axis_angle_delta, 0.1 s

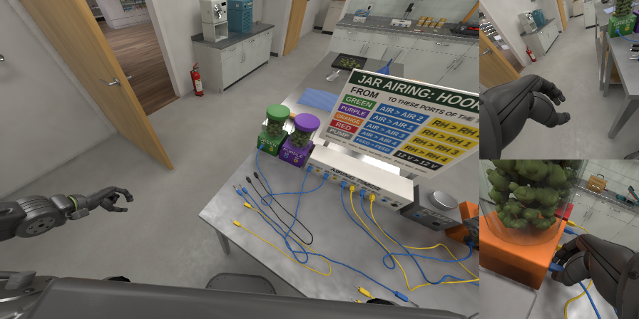R 317 -784 48, 31 -22 -92, -56 -83 1, 11, tips 8 27 104, 20 50 105, 5 52 105, -9 36 47, -18 35 43. L 332 401 140, 3 -37 -93, -100 -8 0, 21, tips 12 -22 105, 20 -56 105, 6 -56 105, -8 -33 56, -18 -33 50. Base. Head 4 50. Camera 128 5 651, 64 4 -77, 7 -100 0

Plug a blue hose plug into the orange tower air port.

right position: -0.8 0.6 2.3; rotation: 0.07 -0.50 0.86 0.2; gripper: 1.5; thumb: 0.1 -0.2 0.0; index: 0.0 0.3 0.0; middle: 0.0 0.1 0.0; ring: 0.0 -0.1 0.0; little: 0.0 0.0 0.0
left position: 0.1 0.0 0.0; rotation: -0.99 -0.09 0.06 0.1; thumb: 0.0 0.0 0.0; index: 0.0 -0.1 0.0; middle: 0.0 -0.1 0.0; ring: 0.0 0.0 0.0; little: 0.0 0.0 -0.1
